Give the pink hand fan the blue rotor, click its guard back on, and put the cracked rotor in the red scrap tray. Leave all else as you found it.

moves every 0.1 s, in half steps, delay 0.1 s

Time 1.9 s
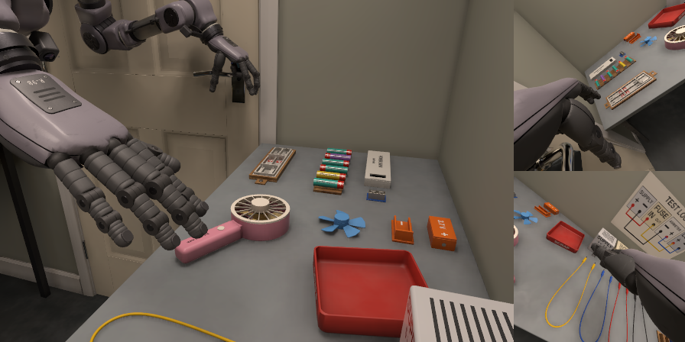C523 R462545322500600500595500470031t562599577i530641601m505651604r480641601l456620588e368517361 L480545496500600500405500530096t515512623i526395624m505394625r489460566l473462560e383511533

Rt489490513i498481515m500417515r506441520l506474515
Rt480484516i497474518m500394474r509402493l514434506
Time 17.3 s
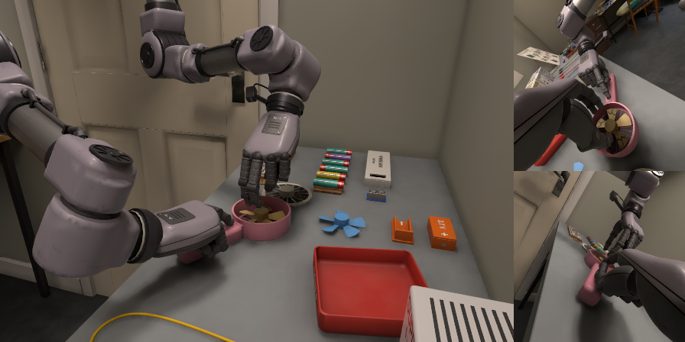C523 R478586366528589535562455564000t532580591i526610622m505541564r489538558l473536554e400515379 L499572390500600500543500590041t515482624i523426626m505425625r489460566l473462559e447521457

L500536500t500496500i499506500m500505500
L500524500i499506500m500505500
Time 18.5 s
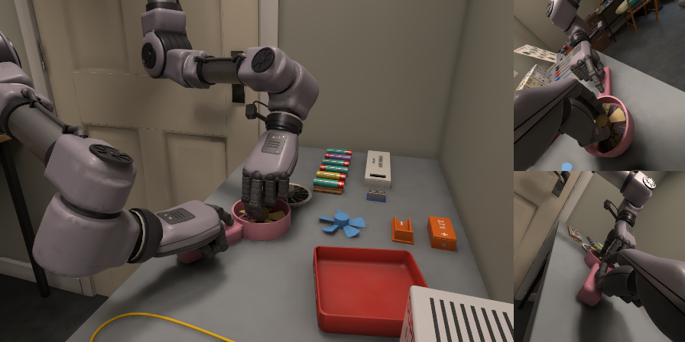C523 R478586366528589535563455564000t532580591i526610621m505541564r489538558l473536554e400515379 L499579390500600500543500590019t515472624i522438625m505438625r489460564l473462558e448521457

Lt502479493i499513496r500500497l500500498
L503490501t502478493m500511496l500500498
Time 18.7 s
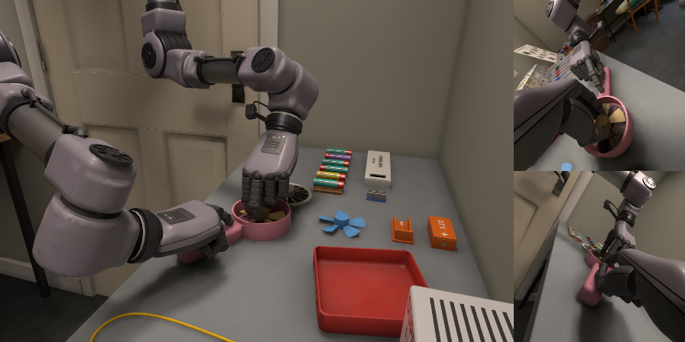C523 R478586366528589535563455564000t532580591i526610621m505541564r489538558l473536554e400515379 L499579390500600500543500590019t515471624i522438625m505438625r489460562l473462556e448521457

L503478501i499514496r500500497l500500498
L504464499i499514495m500512495r500499497l500499498
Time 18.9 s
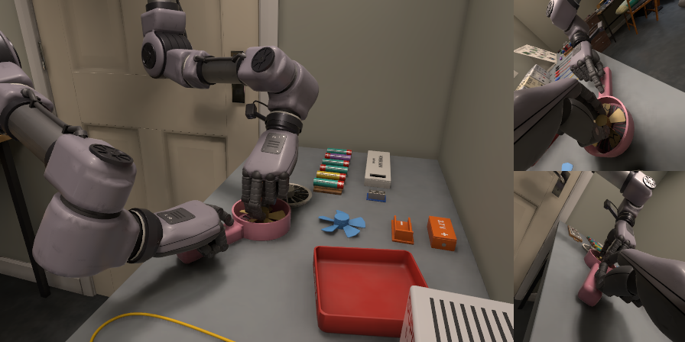C523 R478586367528589535563455564000t532580591i526610621m505541564r489538558l473536554e400515379 L499578390500600500543500590018t515471624i522438626m505438625r489460560l473462555e448521457

L507458491500496500500t502475491i499516494m500513494l500499498
Rt499488511 L527466464497488499500t503474490r500499498l500499498
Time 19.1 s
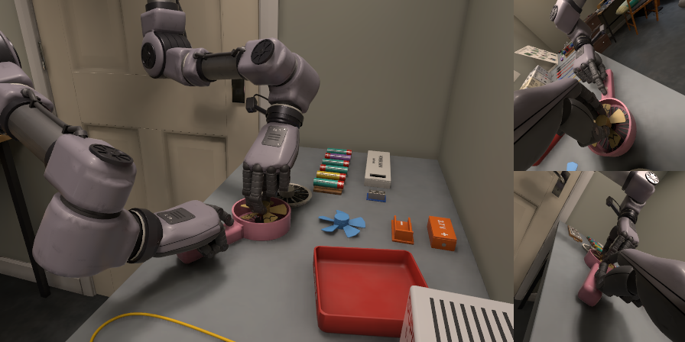C523 R478586367528589535563455564000t532580591i526610621m505541564r489538558l473536554e400515379 L499573390500600500543500590018t515471624i522439626m505438625r488459558l473462554e448520456

L547480437496480500500t503473490r500499498l500499498
L558492422496474500500m500513494
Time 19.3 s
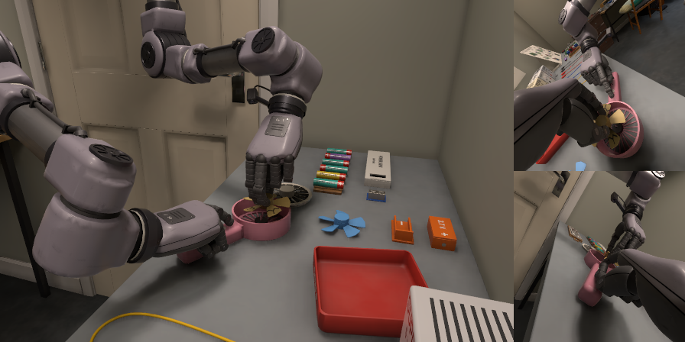C523 R478586367528589535563455564000t532580591i526610621m505541564r489538558l473536554e400515379 L503570385500600499537501593018t514471624i522439625m505438625r488459557l473461553e451519452

Rt499487513 L560498420495472498500t504471489i499516494m500514494r500499499
Ri500499501 L560500420494472496500l500499499
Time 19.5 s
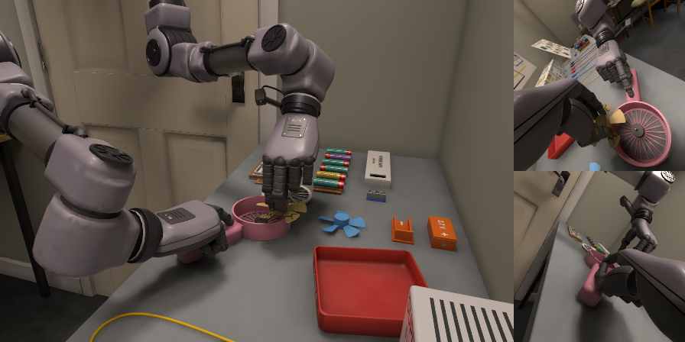C523 R478586367528589535563455564000t532579591i526610621m505541564r489538558l473536554e399515379 L509570376500600497528502596018t514471624i522439625m505438625r488458556l472461552e456517446

Rt499488513 L561500419494472496500
L561500417495472498500m500514493
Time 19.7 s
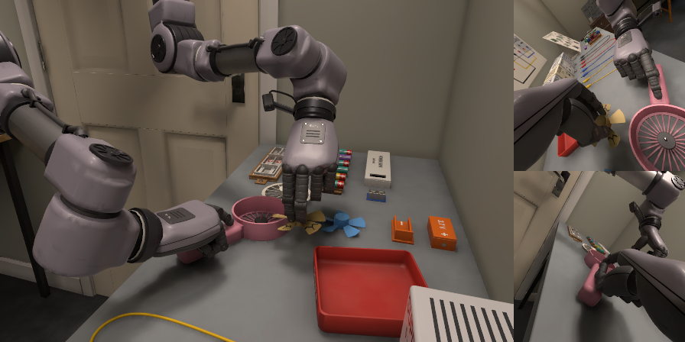C523 R478586367528589535563455564000t532579591i526610621m505541564r489538558l473536554e399515379 L516570367502600496518504598018t514471624i522439625m505438625r488457556l472460551e460514440

L560500420495472498500
Ri500499500 L556500423494472496500
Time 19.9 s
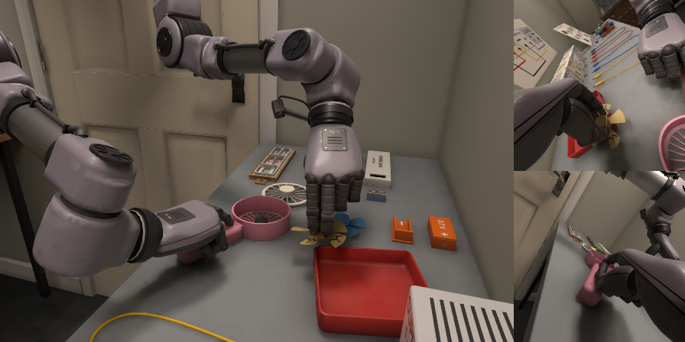C523 R478586367528589535563455564000t532579592i526610622m505541564r489538558l473536554e399515379 L523570359503600494508506600018t514471624i522439625m505438625r488457556l472460551e466510433

Rt499489511 L550500434494476496500
L534500455497484497500
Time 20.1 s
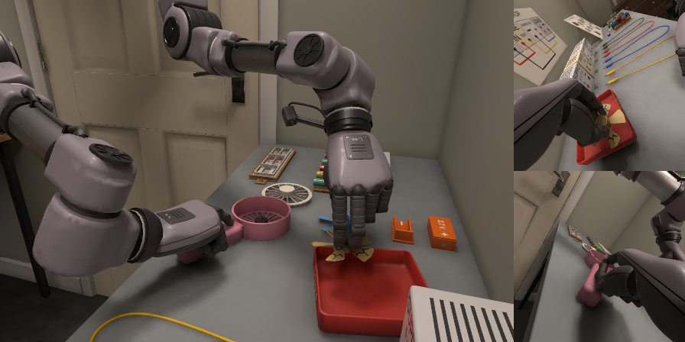C523 R478586367528589535563455564000t532579592i526610622m505541564r489538558l473536554e399515379 L529570351504600493498507600018t514471624i522439625m505438625r488457556l472460551e470506428

L521500471497490499500
L508502488
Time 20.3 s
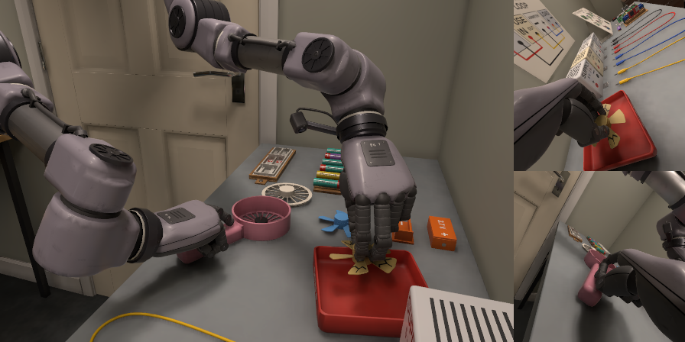C523 R478586367528589535563455564000t532579591i526610621m505541564r489538558l473536554e399515379 L532569346505600492493508599018t514471624i522439625m505438625r488457556l472460551e473503425

Rt499488512 L503500497499498498500
Rt499489511
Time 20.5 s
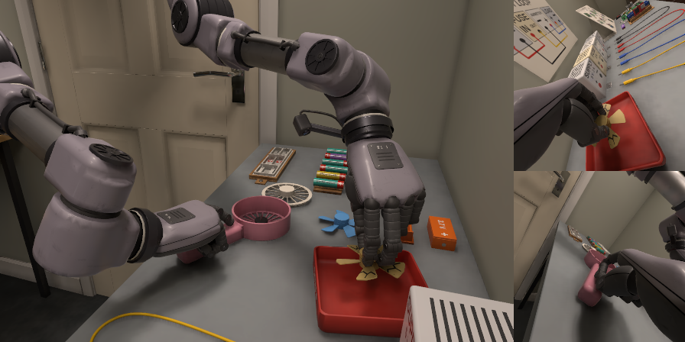C523 R478586367528589535563455564000t532579591i526610621m505541564r489538558l473536554e399515379 L533569345505600492492509599018t514471624i522439625m505438625r488457556l472460551e473502425

hold
L500504500
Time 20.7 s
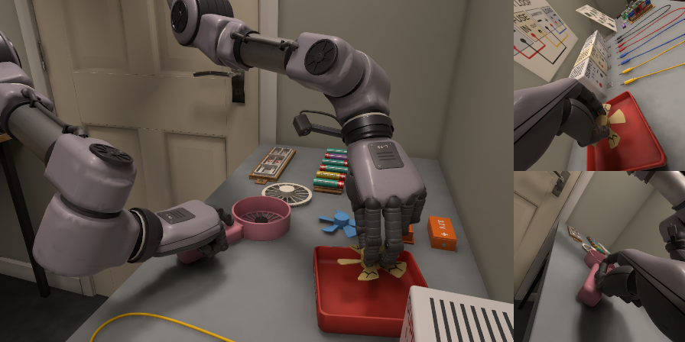C523 R478586367528589535563455564000t532579591i526610621m505541564r489538558l473536554e400515379 L533569345506599492491509599018t514471624i522439625m505438625r488457556l472460551e473502425

Rt499488512 L501512502
L501522504
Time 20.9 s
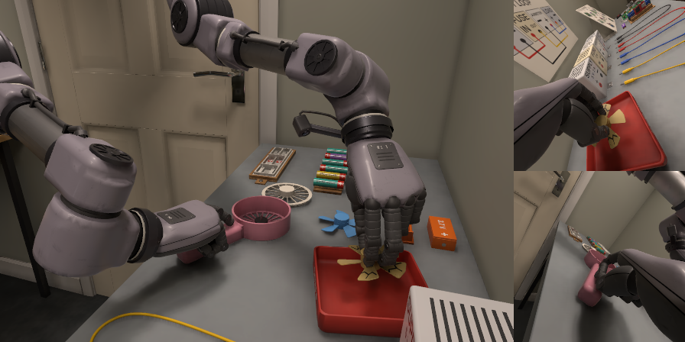C523 R478586367528589535563455564000t532579591i526610621m505541564r489538558l473536554e400515379 L533570345506599492491509599018t514471624i522439625m505438625r488457556l472460551e473502425

L500538504
Rt499489511 L500548504
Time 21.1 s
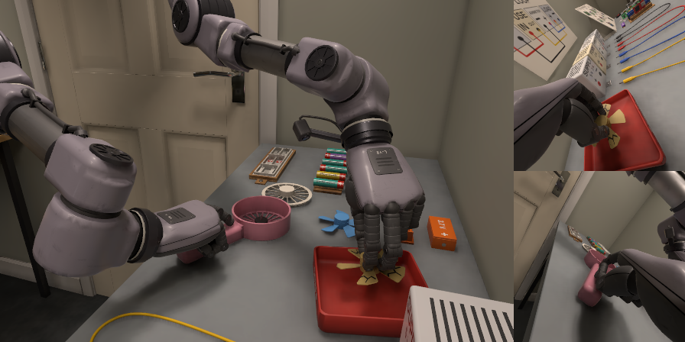C523 R478586367528589535563455564000t532579591i526610621m505541564r489538558l473536554e399515379 L533573345506599492491509599018t514471624i522439625m505438625r488457556l472460551e474501424

L501542504
L501528502
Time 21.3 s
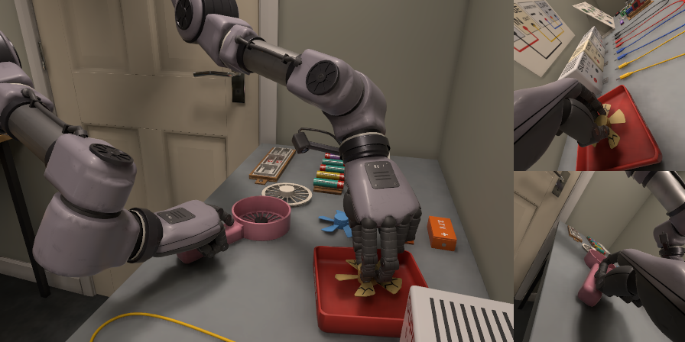C523 R478586367528589535563455564000t532579591i526610621m505541564r489538558l473536554e399515379 L533579346506599492491509599018t514471624i522439625m505438625r488457556l472460551e477499423

Rt499488512 L500514500
hold
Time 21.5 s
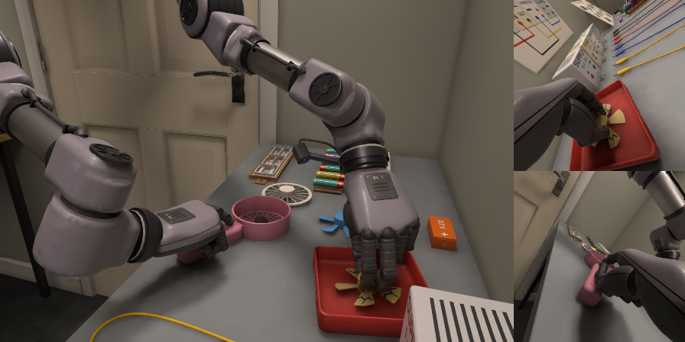C523 R478586367528589535563455564000t532579591i526610621m505541564r489538558l473536554e399515379 L533581346506599492491509599018t514471624i522439625m505438625r488457556l472460551e478498422

hold
Ri500499500 L498500501t503477493i499512496m500510496
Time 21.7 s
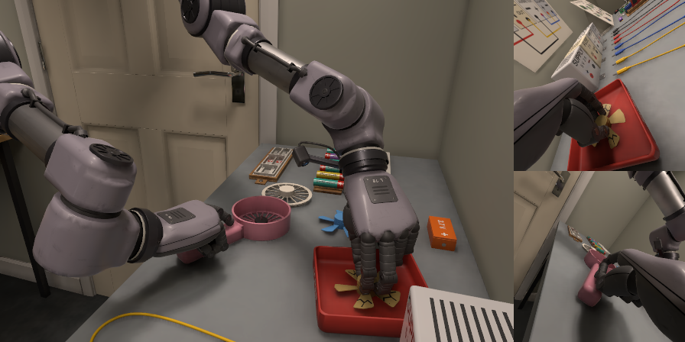C523 R478586367528589535563455564000t532579591i526610621m505541564r489538558l473536554e399515379 L533581346506599492491509599018t514471624i522439625m505438625r488457556l472460551e478498422

Ri501500500 Lt501492498i500504499m500504499
Lt500501500i500499500m500499500
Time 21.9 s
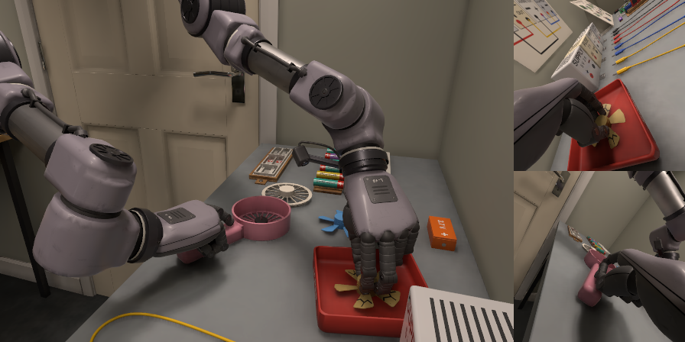C523 R478586367528589535563455564000t532579591i526610621m505541564r489538558l473536554e399515379 L533581346506599492491509599018t514471624i522439626m505438625r488457556l472460551e478498423

hold
L500498500t500501500m500500499
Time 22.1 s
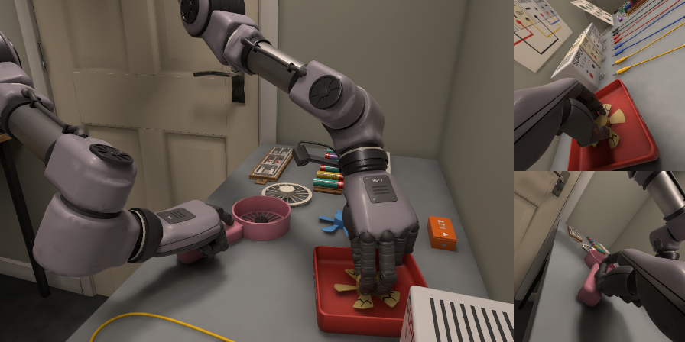C523 R478586367528589535563455564000t532579591i526610621m505541564r489538558l473536554e399515379 L533581346506599492491509599021t514473624i522437626m505437626r488457556l472460551e478498423

L500496500i500499500m500500499
L501484502t500502500i500497500m500497500
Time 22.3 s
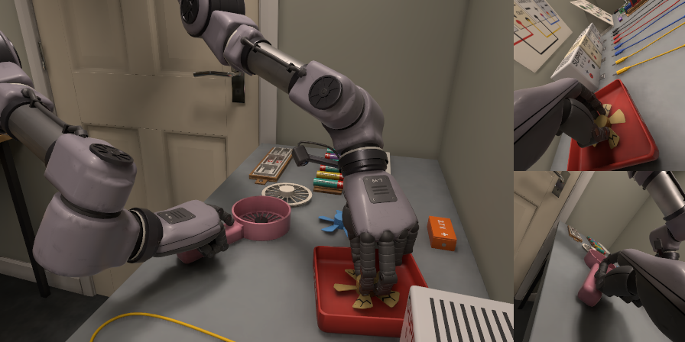C523 R478586367528589535563455564000t532579591i526610621m505541564r489538558l473536554e399515379 L533581346506599492492509599022t514474624i522437626m505436625r488457556l472460551e477499423

L500472506t501506500i501491500m500493500r500501503l500501502
L500456523501506502500t501509500i501489499m500489500r500502506l500501504
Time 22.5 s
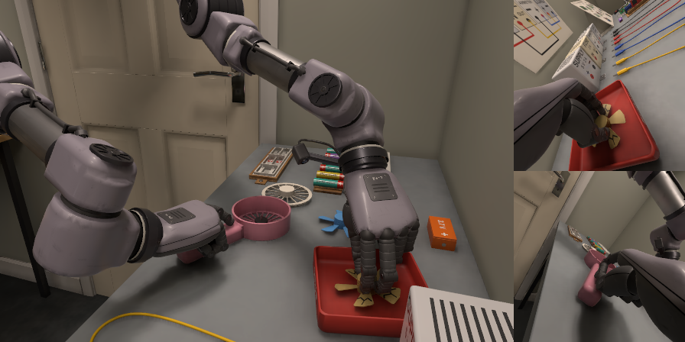C523 R478586367528589535563455564000t532579591i526610621m505541564r489538558l473536554e399515379 L533578346506599492491509599025t514475624i522435626m505435625r488457556l472460551e475501424

L501446549503516503500t501510500i501488500m500489500r500503507l500501504
Ri500499500 L504464580505526502500i501492500m500492500r500501506l500501505
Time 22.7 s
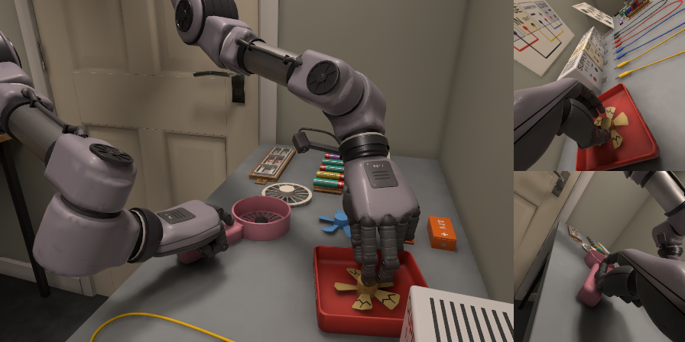C523 R478586367528589535563455564000t532579591i526610621m505541564r489538558l473536554e400515379 L533573349505600492495508600038t515480624i523428625m505428625r488459560l473461553e473505429

L505486603507532502500t500503500r500500504l500501504
Rt499490511 L504500612508536503500m500498500r500500503l500501504
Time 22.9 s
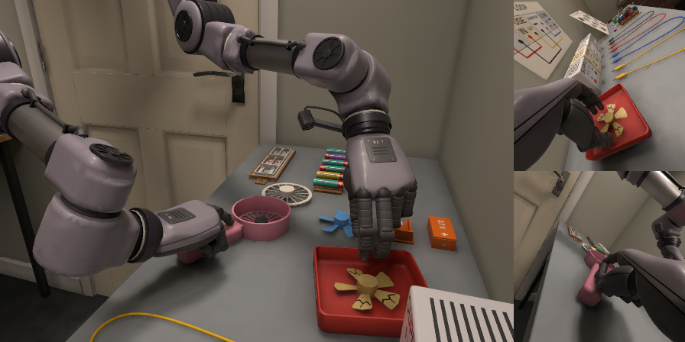C523 R478586367528589535563455564000t532579591i526610621m505541564r489538558l473536554e400515379 L533570359504600494505506600047t515485624i523423626m505423625r489460564l473461556e474509436

Rt500489512 L506502611508536503500
Rt500490511i500499501 L506502607508534503500
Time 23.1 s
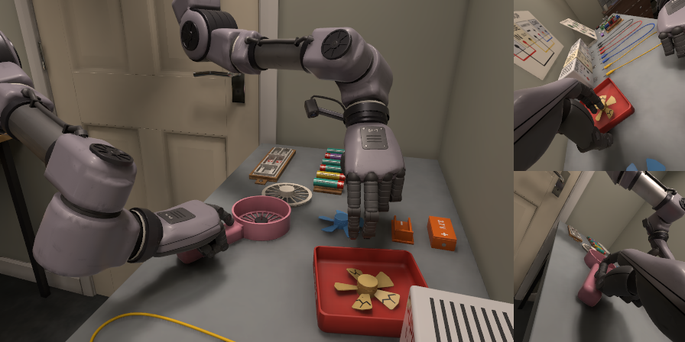C523 R478586366528589535563455564000t532580591i526610621m505541564r489538558l473536554e400515379 L534570370503600496518504598048t515485624i523422626m505422625r489460565l473462559e476511444

L504500595506532504500
Rt499489511 L503500570504524505500
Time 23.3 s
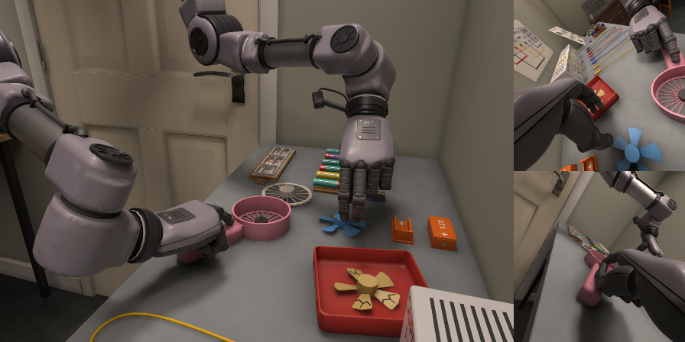C523 R478586366528589535563455564000t533580592i526610621m505541564r489538558l473536554e400515379 L534570382502600498530501595049t515485624i523422626m505422625r489460566l473462559e478512450

L502502546503514503500
L501502521503506501500
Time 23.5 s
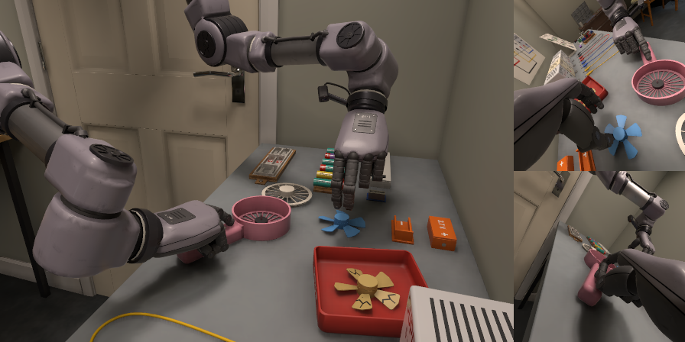C523 R478586366528589535562455564000t533580591i526610621m505541564r489538558l473536554e400515379 L534570388500600499537501593049t515485624i523422626m505422625r489460566l473462559e480513454

hold
hold
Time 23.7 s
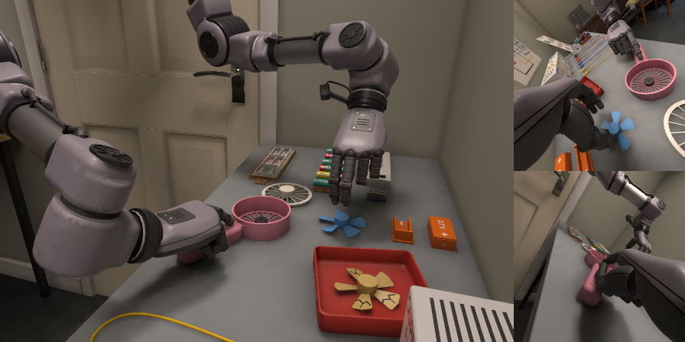C523 R478586366528589535562455564000t532580591i526610621m505541564r489538558l473536554e400515379 L534570390500600500539500592049t515485624i523422626m505422625r489460566l473462559e480512454

hold
L500510500t500496500i500504500m500503500
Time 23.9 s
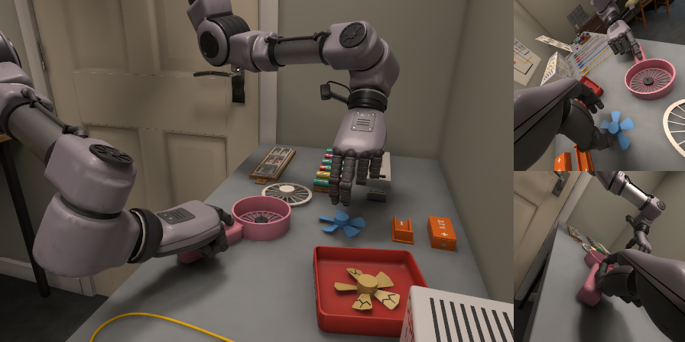C523 R478586366528589535562455564000t532580591i526610621m505541564r489538558l473536554e400515379 L535570390500600500539500592049t515485624i523422626m505422625r489460566l473462559e480512454

L500524500t500495500i499505500m500505500
L498542501t500495500i499505500
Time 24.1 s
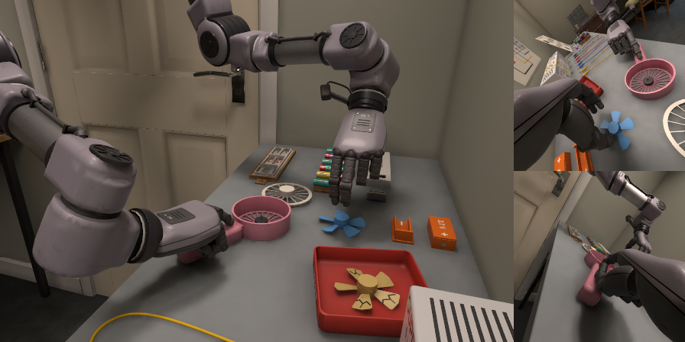C523 R478586366528589535562455564000t532580591i526610621m505541564r489538558l473536554e400515379 L535571390500600500539500592045t515483624i523424626m505423625r489460566l473462559e480512453

L499552503t500496500i499506500m500505500
L501546502t500496500i499506500m500505500
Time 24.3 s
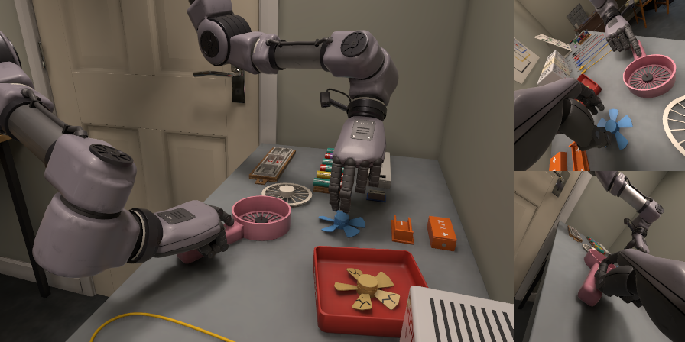C523 R478586366528589535562455564000t532580591i526610621m505541564r489538558l473536554e400515379 L534576390500600500539500592039t515480624i523427626m505426625r489460566l473462559e481512452

L501532502t500496500i499506500m500505500
L500516500t500496500i499506500m500505500
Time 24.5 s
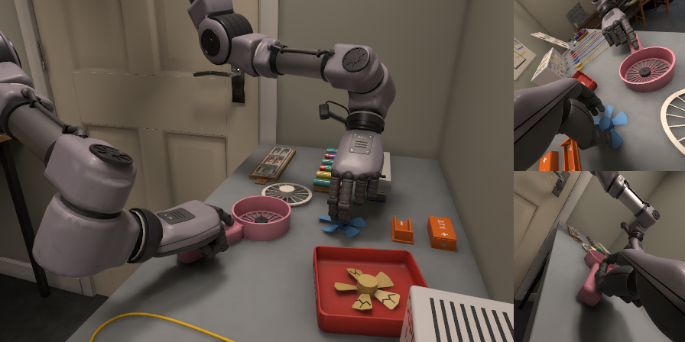C523 R478586366528589535563455564000t532580591i526610621m505541564r489538558l473536554e400515379 L534581390500600500539500592033t515478624i522431626m505429625r489460566l473462559e481511451

Lt500496500i499506500m500505500
Rt499488511i500498500 Lt500496500i499506500m500505500
